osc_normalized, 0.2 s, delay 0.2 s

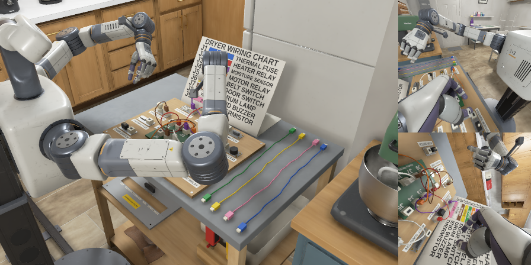R 600 -168 222, 61 0 -79, 0 100 0, 10, tips 15 29 124, 15 64 125, 6 44 75, -10 40 66, -21 39 60. L 422 101 223, -59 0 -81, 0 100 0, 10, tips 15 -29 125, 15 -64 125, 6 -43 74, -10 -40 66, -22 -39 59. Base. Camera -116 -970 789, 51 65 -57, 78 -63 -2

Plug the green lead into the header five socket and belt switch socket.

[0.000, 0.000, 0.000, 0.000, 0.000, 0.000, 0.78, 0.000, 0.000, 0.000, 0.000, 0.000, 0.000, 0.000, 0.000, 0.000, 0.000, 0.000, 0.000, 0.000, 0.000, 0.000, 0.000, 0.000, 0.000, 0.000, 0.000, 0.000, 0.80, 0.000, 0.000, 0.000, 0.000, 0.000, 0.000, 0.000, 0.000, 0.000, 0.000, 0.000, 0.000, 0.000, 0.000, 0.000, 0.023, -0.373, 0.077]
